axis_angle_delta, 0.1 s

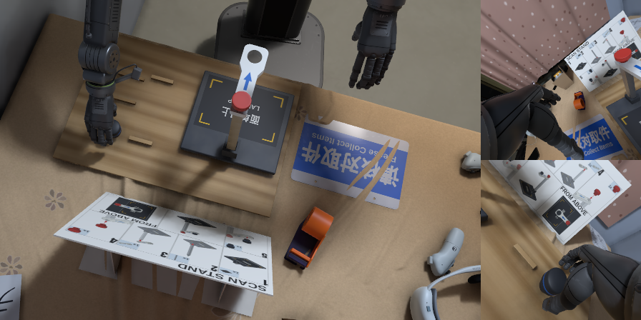R 605 -440 55, 0 0 -100, 100 -1 0, 62, tips 12 2 104, 17 76 106, 4 76 105, -11 76 102, -23 76 91. L 543 61 398, 0 0 -100, -100 0 0, 81, tips 13 10 103, 18 -89 104, 3 -90 105, -11 -90 102, -24 -88 86. Base. Camera 1013 -186 1164, -31 6 -95, -8 99 9

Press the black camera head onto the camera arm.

right position: -0.1 0.0 -0.2; rotation: 0.13 0.12 0.98 0.5; gripper: 5.1; thumb: 0.0 0.7 0.0; index: 0.0 -0.3 -0.1; middle: 0.0 -0.5 0.0; ring: 0.0 -0.5 0.0; little: 0.0 -0.5 0.1
left position: 0.0 0.0 0.0
base: 0.0 0.0 0.0
